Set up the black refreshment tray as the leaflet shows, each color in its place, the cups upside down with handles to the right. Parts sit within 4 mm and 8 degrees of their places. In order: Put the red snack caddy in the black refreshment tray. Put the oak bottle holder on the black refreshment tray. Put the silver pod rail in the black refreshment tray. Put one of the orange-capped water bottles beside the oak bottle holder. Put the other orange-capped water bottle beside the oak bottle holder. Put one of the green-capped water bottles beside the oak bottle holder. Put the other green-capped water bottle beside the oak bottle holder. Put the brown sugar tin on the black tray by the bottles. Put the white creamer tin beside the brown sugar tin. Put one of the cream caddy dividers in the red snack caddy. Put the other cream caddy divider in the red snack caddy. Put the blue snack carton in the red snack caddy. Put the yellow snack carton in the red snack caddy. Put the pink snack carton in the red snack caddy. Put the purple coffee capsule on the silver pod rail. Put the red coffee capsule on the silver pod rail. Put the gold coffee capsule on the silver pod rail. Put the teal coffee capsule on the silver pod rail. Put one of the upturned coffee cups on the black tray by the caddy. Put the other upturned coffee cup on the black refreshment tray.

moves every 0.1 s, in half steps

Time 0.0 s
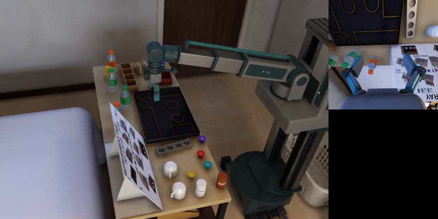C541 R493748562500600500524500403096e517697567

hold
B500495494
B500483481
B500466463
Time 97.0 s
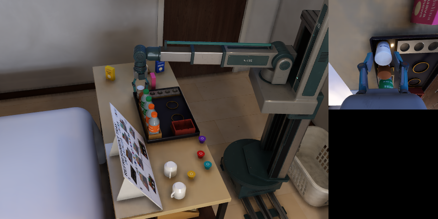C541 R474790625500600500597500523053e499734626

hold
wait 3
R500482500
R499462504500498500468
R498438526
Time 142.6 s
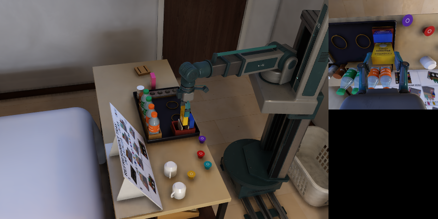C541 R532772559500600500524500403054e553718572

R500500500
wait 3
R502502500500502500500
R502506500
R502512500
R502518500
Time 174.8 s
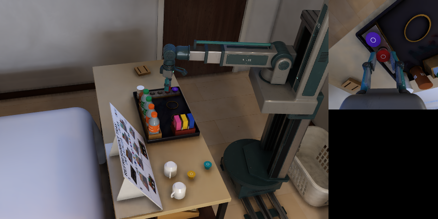C541 R512793635500600500472500404036e537736635

R500516500
R500518500
R500518500
R500516500
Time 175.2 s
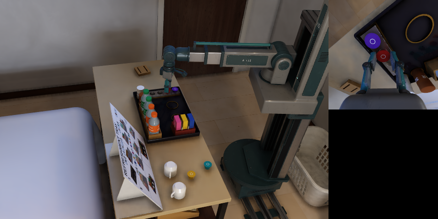C541 R512796635500600500472500404036e537739635

R500512500
hold
R500504500
hold
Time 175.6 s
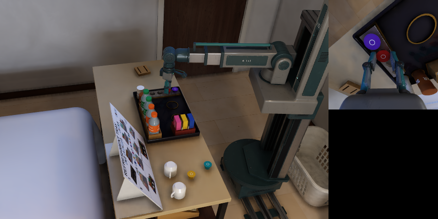C541 R512797635500600500472500404036e537740635

hold
hold
R500502500500500500512
hold
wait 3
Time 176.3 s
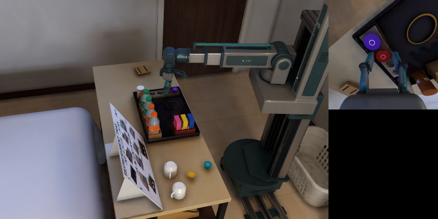C541 R512798635500600500472500404048e537740635

hold
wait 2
R500482500500500500505
R501462494
R504434474
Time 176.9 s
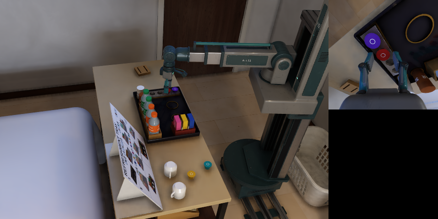C541 R512794635500600500472500404053e537738635

R509416449
R514414415
R518426389
R520444372
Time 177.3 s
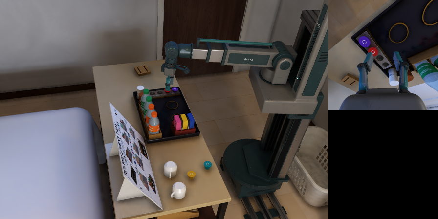C541 R514783625499600500472500404053e539728626

R523458364
R524470358
R525478356
R523484354
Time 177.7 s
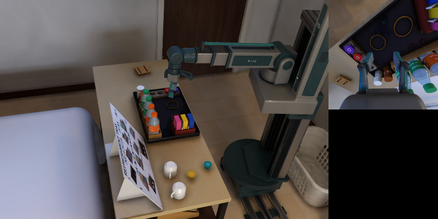C541 R518777601500600501472500404053e542723608

R523488354
R523492354
R525494354
R525496354
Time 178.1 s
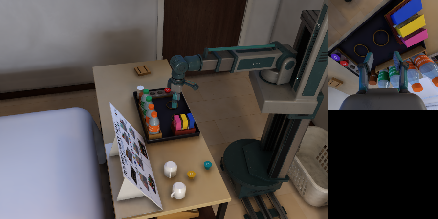C541 R521776581500600501472500404053e545722589

R525496354
R523496354
R523496352
R523498352
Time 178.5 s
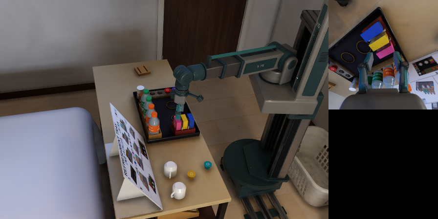C541 R526775555500600501472500404053e547721570

R525498352
R525502354
R525504354
R523506354
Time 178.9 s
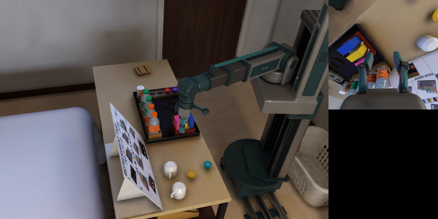C541 R530775533500600501472500404053e549721550

R523510354
R523516354
R523522356
R524532358
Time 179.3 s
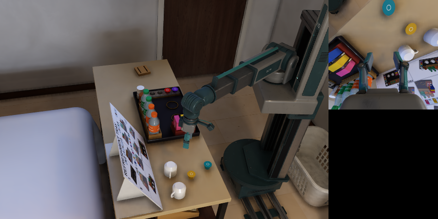C541 R533778510500600500472500404053e551723530

R524542362
R522558372
R518572387
R514578417
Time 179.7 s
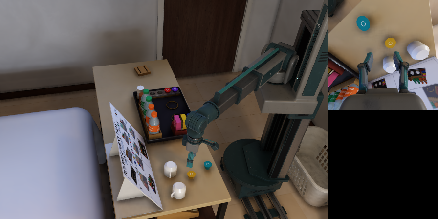C541 R537787491500600501472500404053e553729511

R510572447
R506556475
R502536488
hold
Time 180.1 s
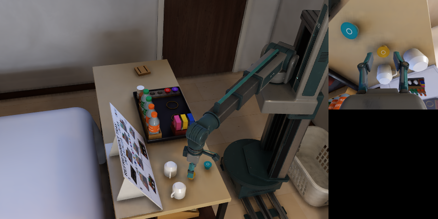C541 R538795486500600500472500404053e554738505

hold
hold
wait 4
R500506500
R500514502
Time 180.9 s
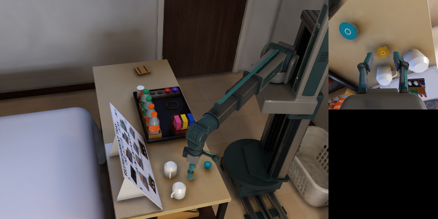C541 R537796486500600500472500404053e554739505

R500522502
R500524502
R500520500
R500516500
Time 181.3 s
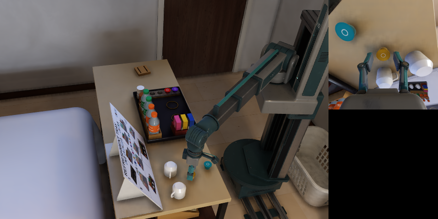C541 R537799486500600500472500404053e554741505

hold
hold
hold
R500500500500500498480
hold
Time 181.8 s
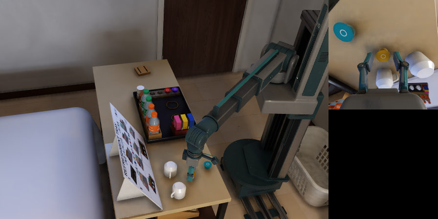C541 R537800486500600500472500404053e554742505

hold
hold
hold
hold
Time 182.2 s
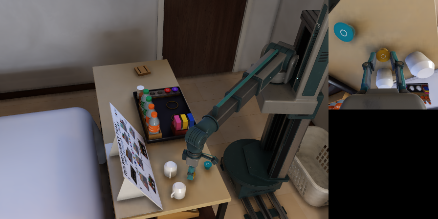C541 R537800486501600500472500404036e553742505

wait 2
R500482500
R499460504
R495428520
R492404539
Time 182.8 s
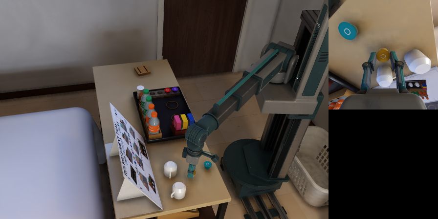C541 R537796487501600500472500404036e553738506

R484394566
R479400592
R472416613
R470432627
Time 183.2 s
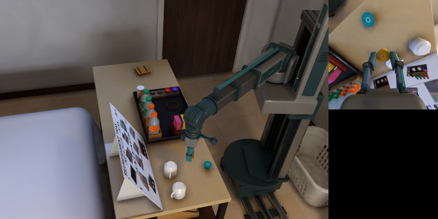C541 R534780499501600500472500404036e551725517

R466448637
R468460641
R466470643
R465476645
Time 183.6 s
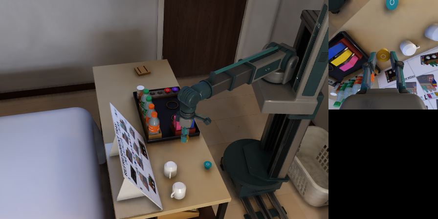C541 R529773520501600500472500404036e547719536

R465482645
R465488647
R467494647
R467496647
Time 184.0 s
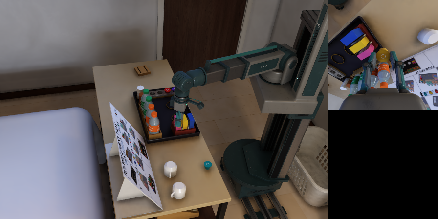C541 R523770542501600500472500404036e544717556

R467500647
R465502647
R465506647
R465506647
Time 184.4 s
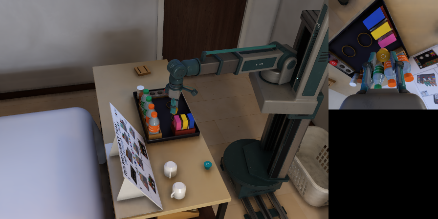C541 R519770562501600500472500404036e540717576

R465508647
R465510647
R465514647
R465516647
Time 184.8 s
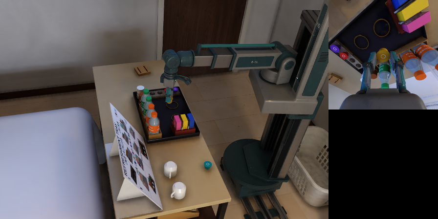C541 R513772585501600500472500404036e536718595

R467522645
R467526645
R468536643
R466544639
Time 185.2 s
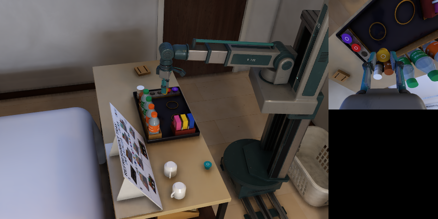C541 R508775607501600500472500404036e531722614

R469558629
R471568615
R479574588
R488570559
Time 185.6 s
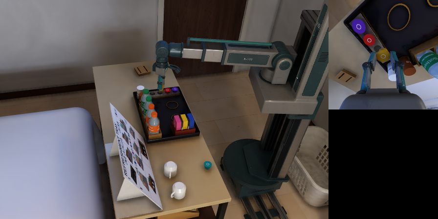C541 R502785629501600500472500404036e527730629

R494554531
R498536514
R499518506
hold
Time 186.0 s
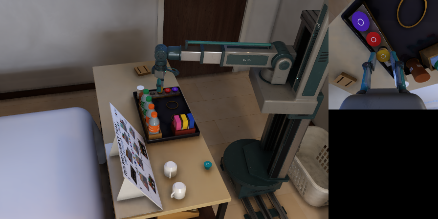C541 R501792633501600500472500404036e526736632

hold
hold
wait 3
R500504500500500502500
R500508500
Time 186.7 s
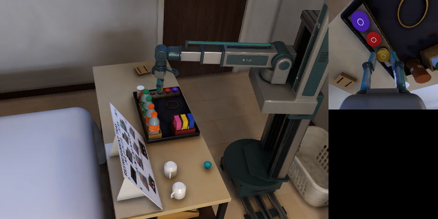C541 R501793633500600500472500404036e526736633

R500512500
R500516500
R500518500
R500518500
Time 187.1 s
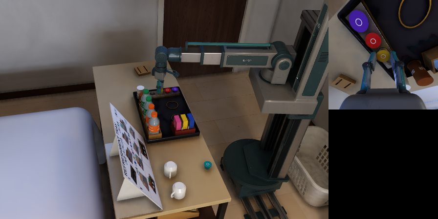C541 R501795633500600500472500404036e527738633

R500516500
R500512500
R500508500
hold
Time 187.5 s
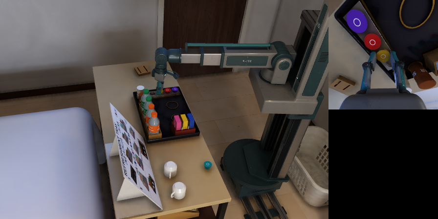C541 R501797633500600500472500404036e527740633

hold
hold
hold
R500502500500500500511
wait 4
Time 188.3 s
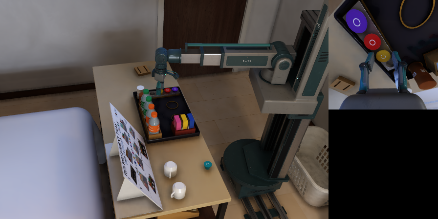C541 R501797633500600500472500404047e527740633

hold
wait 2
R500482498500500500506
R501460494
R510432475
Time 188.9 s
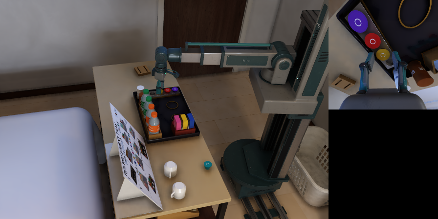C541 R501794632500600500472500404047e527738632

R521414449
R534414418
R546426393
R552444378
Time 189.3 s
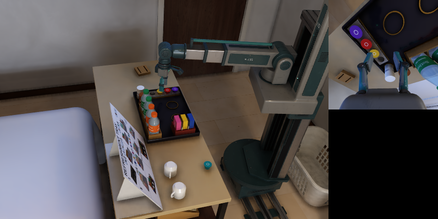C541 R507782620499600500472500404053e531728624

R555460368
R556470365
R558478363
R558484361
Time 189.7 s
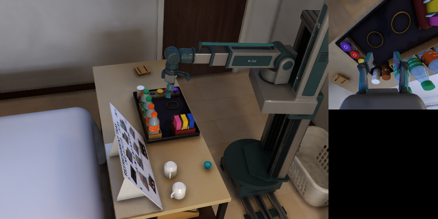C541 R514777602499600501472500404053e539723607

R558488361
R558492361
R558494361
R558496361
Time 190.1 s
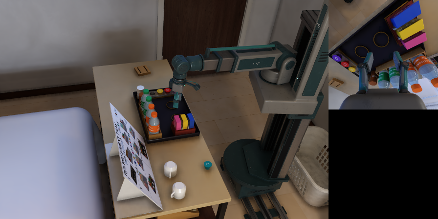C541 R523775580499600501472500404053e547722589

R558496361
R558498361
R558498361
R558500361
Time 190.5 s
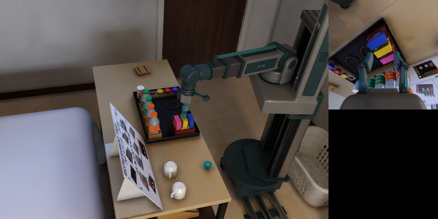C541 R534775556499600501472500404053e554721571

R558502361
R558506361
R558510361
R558514363
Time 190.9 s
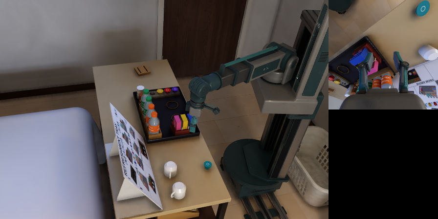C541 R543776535499600501472500404053e561722553

R558520363
R558530365
R555540366
R552556376
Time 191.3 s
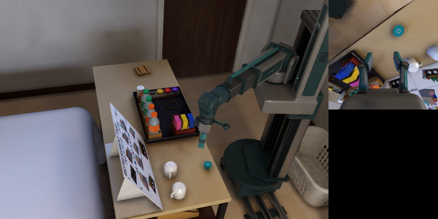C541 R552781514499600501472500404053e568725534

R546570391
R536578420
R524576447
R512558471
